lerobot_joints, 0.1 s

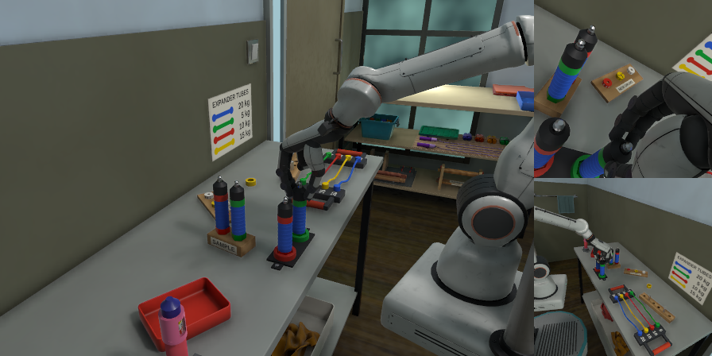R joints -20 -26 138 -30 40 22, 451 117 140, 0 1 -100, 100 1 0, 25, tips 22 44 176, 34 90 178, 9 89 177, -14 61 80, -31 59 73. Torso joints 392. Base. Camera -74 828 567, 61 -68 -41, -75 -66 -1
{"j1.pos": -19.6, "j2.pos": -26.4, "j3.pos": 138.2, "j4.pos": -30.3, "j5.pos": 39.6, "j6.pos": 22.5, "grip.pos": 18, "thumb_x.pos": 21.5, "thumb_y.pos": 43.7, "thumb_z.pos": 175.8, "index_x.pos": 34.4, "index_y.pos": 89.8, "index_z.pos": 177.8, "middle_x.pos": 8.6, "middle_y.pos": 89.5, "middle_z.pos": 177.2, "ring_x.pos": -14.3, "ring_y.pos": 61.3, "ring_z.pos": 79.8, "little_x.pos": -31.2, "little_y.pos": 59.1, "little_z.pos": 72.7, "t1.pos": 392.2, "forward.pos": 0.0, "left.pos": 0.0, "turn_left.pos": 0.0}

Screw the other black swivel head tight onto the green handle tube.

{"j1.pos": -25.2, "j2.pos": -24.8, "j3.pos": 136.9, "j4.pos": -45.3, "j5.pos": 48.1, "j6.pos": 44.2, "grip.pos": 7, "thumb_x.pos": 23.5, "thumb_y.pos": 66.9, "thumb_z.pos": 168.1, "index_x.pos": 32.1, "index_y.pos": 77.1, "index_z.pos": 173.8, "middle_x.pos": 8.1, "middle_y.pos": 77.7, "middle_z.pos": 172.3, "ring_x.pos": -14.5, "ring_y.pos": 61.7, "ring_z.pos": 79.4, "little_x.pos": -30.6, "little_y.pos": 59.0, "little_z.pos": 72.7, "t1.pos": 392.4, "forward.pos": -0.1, "left.pos": 0.0, "turn_left.pos": 0.0}
